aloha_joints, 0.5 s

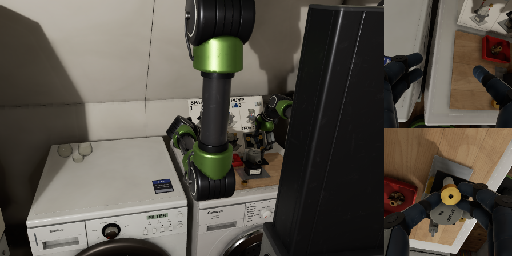R joints -5 19 73 18 -59 149, 632 -150 134, -4 -3 -100, -86 -51 5, 19, tips 0 -17 144, 12 21 146, -12 17 146. L joints 6 -9 102 57 -61 65, 563 174 184, 67 -6 -74, 13 -97 19, 67, tips 0 43 145, 12 -41 146, -12 -42 147. Torso joints 837. Base. Camera -576 375 772, 91 -15 -40, -15 -99 3
[0.109, -0.150, 1.785, 0.993, -1.062, 1.139, 0.53, 0.000, 0.043, 0.145, 0.012, -0.041, 0.146, -0.012, -0.042, 0.147, -0.082, 0.328, 1.281, 0.315, -1.031, 2.601, 0.15, 0.000, -0.017, 0.144, 0.012, 0.021, 0.146, -0.012, 0.017, 0.146, 0.837, 0.000, 0.000, 0.000]

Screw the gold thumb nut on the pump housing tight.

[0.109, -0.150, 1.785, 0.993, -1.062, 1.139, 0.54, 0.000, 0.043, 0.145, 0.012, -0.042, 0.147, -0.012, -0.043, 0.147, -0.026, 0.424, 1.145, 0.621, -1.389, 1.810, 0.27, 0.000, -0.026, 0.145, 0.012, 0.028, 0.146, -0.012, 0.025, 0.147, 0.837, 0.000, 0.000, 0.000]
